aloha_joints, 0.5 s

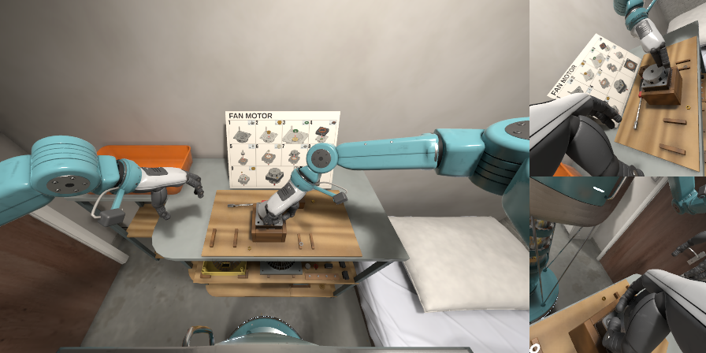R joints 96 30 -111 100 120 -46 -61, 395 -42 116, 0 0 -100, -38 93 0, 4, tips 17 33 106, 18 59 107, 7 44 65. L joints 58 69 -52 136 68 -66 23, 398 207 202, -1 0 -100, -77 64 0, 75, tips 15 -2 124, 24 -92 126, 6 -92 125. Torso joints 320. Base. Head 0 47. Camera 143 0 576, 68 0 -73, 0 -100 0
[1.004, 1.207, -0.901, 2.370, 1.189, -1.145, 0.405, 0.78, 0.015, -0.002, 0.124, 0.024, -0.092, 0.126, 0.006, -0.092, 0.125, 1.683, 0.532, -1.929, 1.750, 2.098, -0.794, -1.059, 0.04, 0.017, 0.033, 0.106, 0.018, 0.059, 0.107, 0.007, 0.044, 0.065, 0.320, 0.000, 0.000, 0.000, 0.000, 0.823]

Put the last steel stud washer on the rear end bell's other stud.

[1.001, 1.207, -0.902, 2.369, 1.187, -1.143, 0.404, 0.78, 0.015, -0.002, 0.124, 0.024, -0.091, 0.126, 0.006, -0.092, 0.125, 1.770, 0.553, -1.896, 1.795, 2.145, -0.849, -1.013, 0.04, 0.017, 0.033, 0.106, 0.018, 0.060, 0.107, 0.007, 0.043, 0.073, 0.321, 0.000, 0.000, 0.000, 0.002, 0.824]
